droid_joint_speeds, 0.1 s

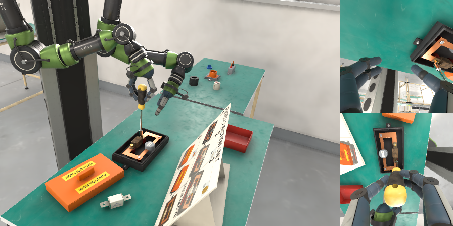R joints -66 5 106 -18 -76 -153, 300 188 225, -1 -1 -100, -79 -61 1, 22, tips 0 -22 145, 12 16 145, -12 19 145. L joints 56 -20 107 40 -109 100, 216 311 102, -26 -31 -91, 78 -63 0, 60, tips 0 39 137, 12 -38 139, -12 -38 139. Torso joints 838. Base. Camera 1154 -188 685, -75 44 -49, 48 87 6

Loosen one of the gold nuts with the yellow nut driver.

[-0.18, 0.05, 0.00, -0.75, -0.29, 1.12, 0.94, 0.000, 0.000, 0.000, 0.000, 0.000, 0.000, 0.000, 0.000, 0.000, 0.00, 0.00, 0.00, 0.00, 0.00, 0.00, 0.53, 0.000, 0.000, 0.000, 0.000, 0.000, 0.000, 0.000, 0.000, 0.000, 0.000, 0.000, 0.000, 0.00]
